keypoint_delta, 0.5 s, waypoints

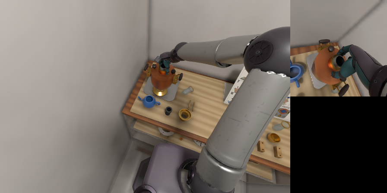R 114 599 556, 2 100 -1, -32 2 95, 66, tips 15 7 124, 23 87 126, 6 87 126, -10 41 65, -21 39 59. Base. Camera 857, 0 86 51, 100 0 0

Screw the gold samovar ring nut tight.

R503495500517502518474500485t500500500i500500500m500500500r500500500l500500501 B500500500
